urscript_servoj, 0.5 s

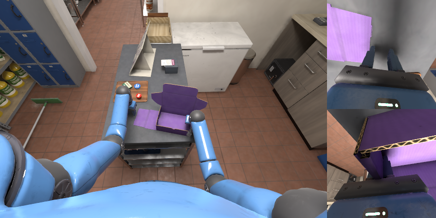R joints -13 6 90 -7 -76 19, 543 -136 20, 35 -4 -94, 11 99 0, 13. L joints 8 24 68 0 -92 -14, 575 283 26, 0 0 -100, 11 99 0, 38. Torso joints 804. Base. Camera 97 8 837, 55 6 -83, 10 -99 0
servoj([-0.2228, 0.1112, 1.5637, -0.1184, -1.3343, 0.3403]) # right
rq_move(219) # right
servoj([0.1342, 0.4226, 1.1901, 0.0023, -1.6139, -0.2421]) # left
rq_move(153) # left
set_torso([0.804])
set_base([0.000, 0.000, 0.0000])

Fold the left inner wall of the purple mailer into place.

servoj([-0.2234, 0.1046, 1.5371, -0.1260, -1.2850, 0.3484]) # right
rq_move(241) # right
servoj([0.1328, 0.4289, 1.1424, 0.0023, -1.5726, -0.2321]) # left
set_base([0.000, 0.000, 0.0001])
